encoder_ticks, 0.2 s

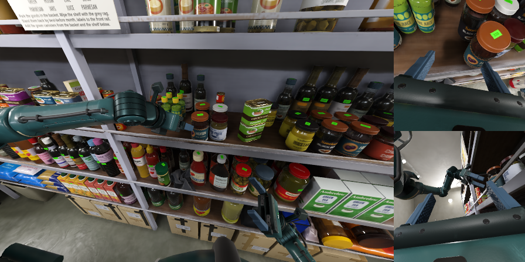R joints -1 24 -24 87 -13 81 -122, 358 -116 1046, 12 65 75, 99 -17 -1, 100. L joints 97 57 -89 127 54 -63 -118, 506 152 1181, 74 -25 -63, -31 -95 1, 91. Torso joints 493. Base. Head 10 35. Camera 116 15 1438, 81 14 -57, 17 -98 0
2033,2319,1778,3033,1895,2971,664,100,3154,2701,1037,3497,2667,1328,701,91,493,0,0,2048,2162,2447

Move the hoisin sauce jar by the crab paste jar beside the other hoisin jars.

2033,2319,1778,3032,1895,2971,664,100,3137,2656,1037,3483,2643,1350,701,91,493,0,0,2048,2162,2447
